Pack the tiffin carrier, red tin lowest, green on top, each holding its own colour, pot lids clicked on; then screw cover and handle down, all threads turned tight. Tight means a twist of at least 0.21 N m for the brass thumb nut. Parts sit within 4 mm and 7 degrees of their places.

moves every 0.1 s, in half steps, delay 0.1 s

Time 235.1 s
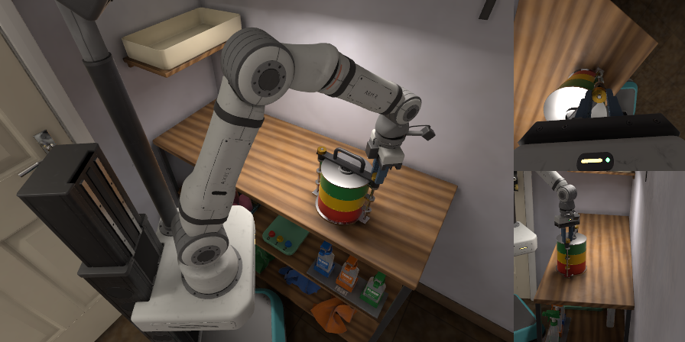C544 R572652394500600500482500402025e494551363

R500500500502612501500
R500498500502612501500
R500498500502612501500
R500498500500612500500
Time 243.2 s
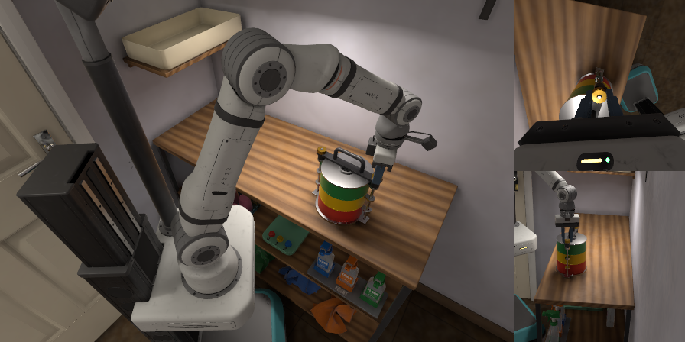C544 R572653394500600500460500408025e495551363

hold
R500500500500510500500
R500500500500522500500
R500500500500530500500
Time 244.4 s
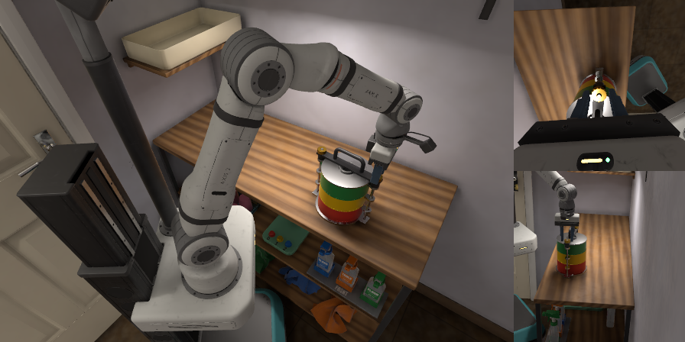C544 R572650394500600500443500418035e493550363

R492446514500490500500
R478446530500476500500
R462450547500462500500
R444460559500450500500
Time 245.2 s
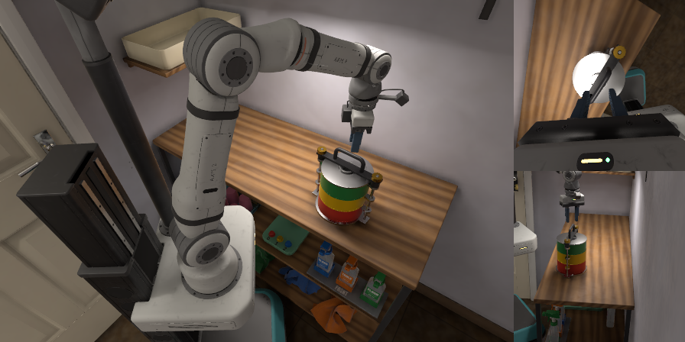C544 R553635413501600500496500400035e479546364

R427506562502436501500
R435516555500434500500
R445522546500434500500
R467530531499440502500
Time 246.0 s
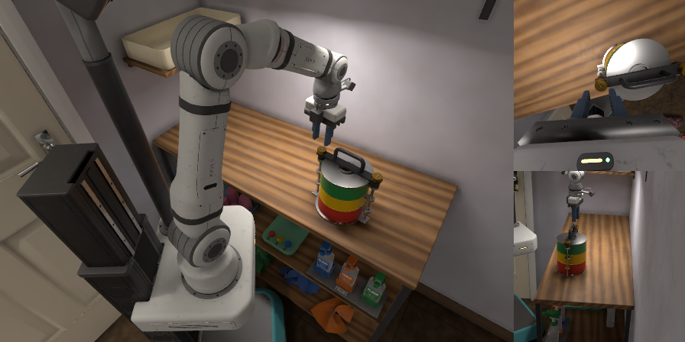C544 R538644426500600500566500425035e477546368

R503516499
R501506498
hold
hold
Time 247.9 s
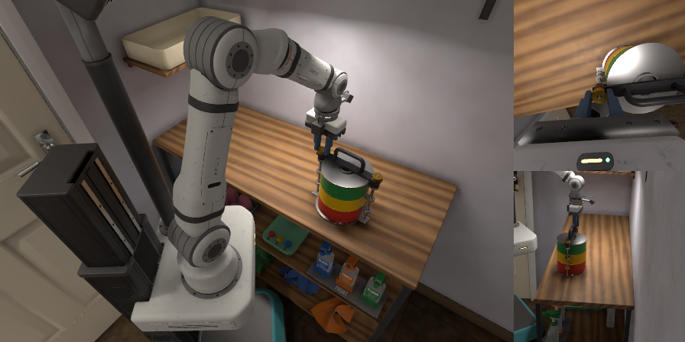C544 R539653426500600500569500427026e480547371

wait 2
R500500500500520500500
R500500500500538500500
R500500500500550500500
R500500500500548500500
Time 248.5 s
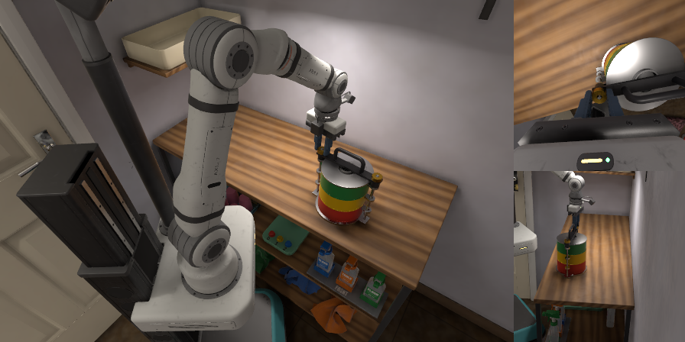C544 R539653426500600500559500420026e480547371

R500500500500538500500
R500500500500526500500
R500500500500520500500
R500500500500518500500
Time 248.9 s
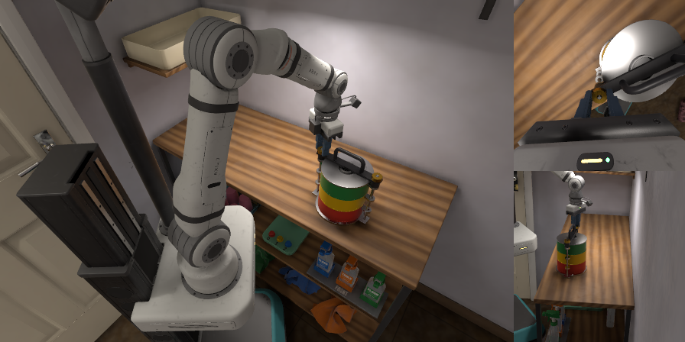C544 R539653426500600500535500406026e480547371

R500500500500518500500
R500500500500518500500
R500500500500518500500
R500500500500518500500
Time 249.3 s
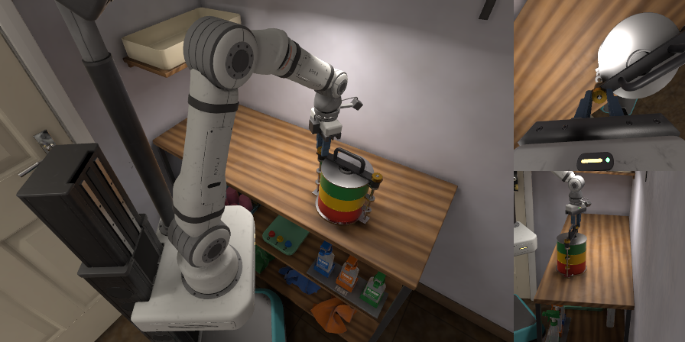C544 R539653426500600500524500403026e480547371

R500500500500518500500
R500500500500500500500
hold
hold
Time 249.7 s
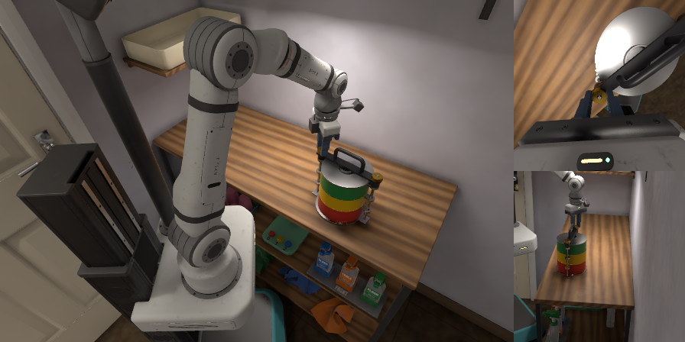C544 R539653426500600500520500402026e480547371

hold
hold
R500500500500514500500
R500500500500530500500
R500500500500540500500
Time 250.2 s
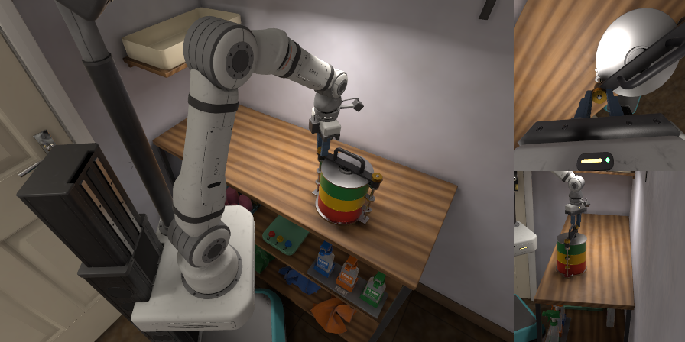C544 R539653426500600500515500401026e480547371

R500500500500542500500
R500500500500542500500
R500500500500540500510
R500500500500528500509
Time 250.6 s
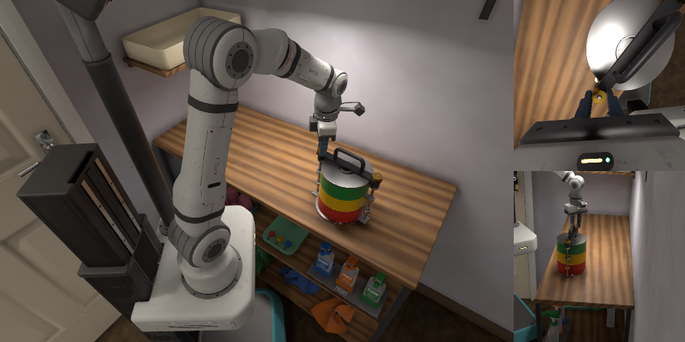C544 R539653426500600500488500401026e480547371

hold
hold
R500496500
R500482500
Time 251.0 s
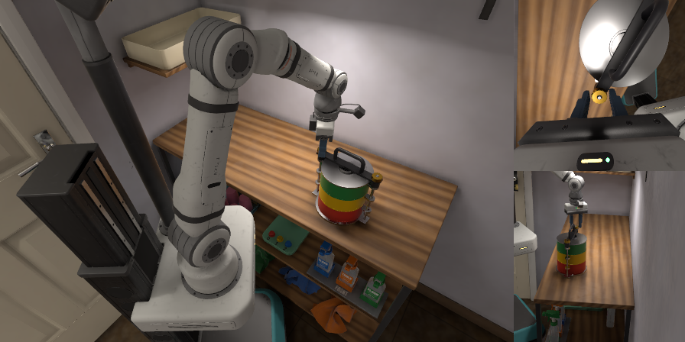C544 R539653426500600500480500402035e480547371

R500464500
R498442499
R498430499
R493438501
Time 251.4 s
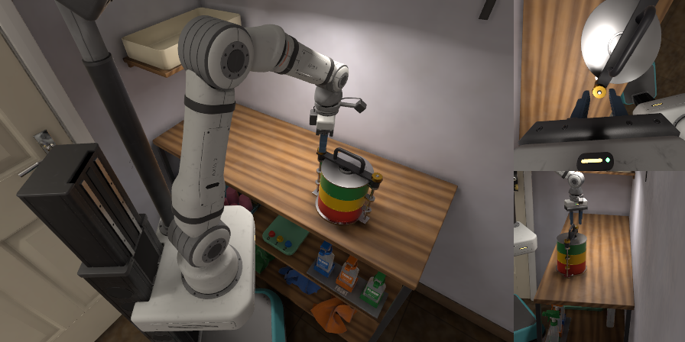C544 R539644426500600500479500402035e476546368

R484452502500500500514
R461460505
R434458506500500500527
R404456511
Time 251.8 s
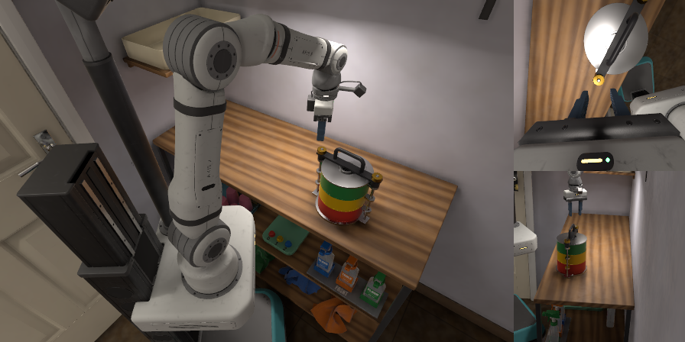C544 R536635427500600500479500402045e473544365

R390452513499500502523
R389454511
R399458511499500502509
R423468508
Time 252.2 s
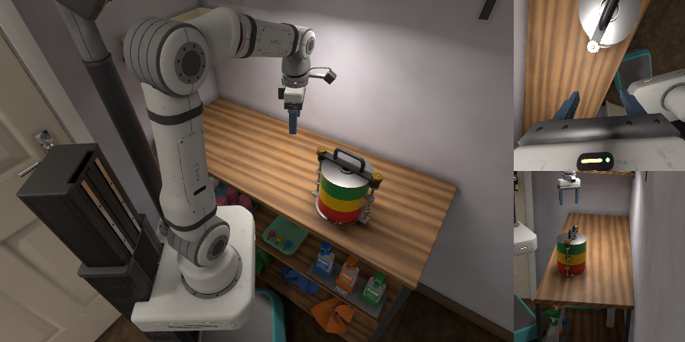C544 R512625429500600500479500402080e459542355

R445478507
R468488504
R481492503
hold
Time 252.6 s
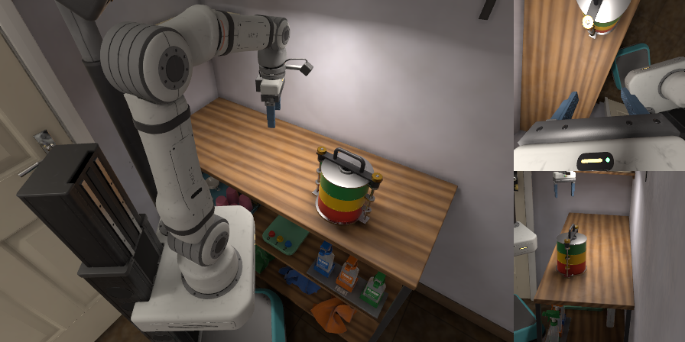C544 R502621430500600500479500402080e457541351

R497500501
hold
hold
hold
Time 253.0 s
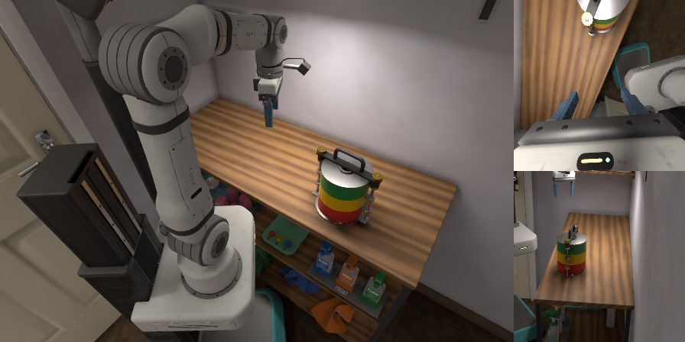C544 R501621430500600500479500402080e457541351

hold
hold
hold
hold
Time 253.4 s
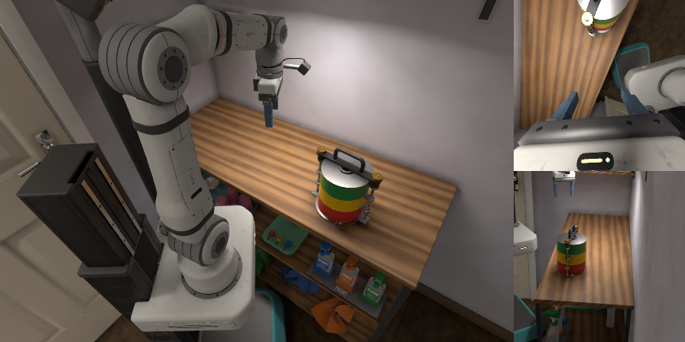C544 R501621430500600500479500402080e457541351

hold
hold
hold
hold
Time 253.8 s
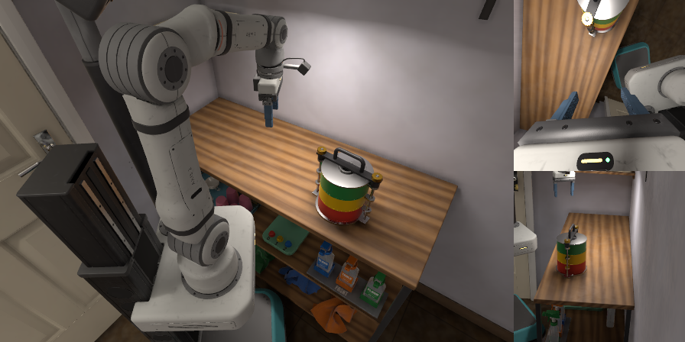C544 R501621430500600500479500402080e457541351

done
